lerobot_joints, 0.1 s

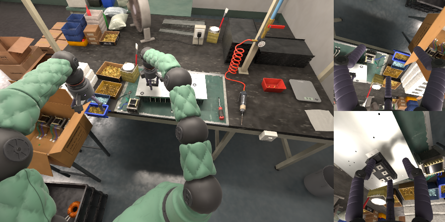R joints 17 57 -1 52 -25 62 -57, 699 -422 948, 8 -7 -99, -75 65 -11, 64. L joints -26 45 1 70 -19 74 33, 591 -38 1122, 0 0 -100, 0 100 0, 102. Torso joints 254. Camera 35 -46 1715, 46 -34 -82, -60 -80 0
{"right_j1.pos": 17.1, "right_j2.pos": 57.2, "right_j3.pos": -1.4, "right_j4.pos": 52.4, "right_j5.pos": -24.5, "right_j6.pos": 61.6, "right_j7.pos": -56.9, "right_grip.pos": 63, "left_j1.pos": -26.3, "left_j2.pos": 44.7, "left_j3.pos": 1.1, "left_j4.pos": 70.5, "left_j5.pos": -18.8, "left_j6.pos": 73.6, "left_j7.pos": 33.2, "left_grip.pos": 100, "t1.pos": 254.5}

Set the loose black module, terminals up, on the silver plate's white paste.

{"right_j1.pos": 18.3, "right_j2.pos": 63.0, "right_j3.pos": -3.4, "right_j4.pos": 45.3, "right_j5.pos": -23.9, "right_j6.pos": 63.5, "right_j7.pos": -59.9, "right_grip.pos": 48, "left_j1.pos": -26.3, "left_j2.pos": 44.6, "left_j3.pos": 1.1, "left_j4.pos": 70.5, "left_j5.pos": -18.8, "left_j6.pos": 73.6, "left_j7.pos": 33.2, "left_grip.pos": 100, "t1.pos": 254.5}
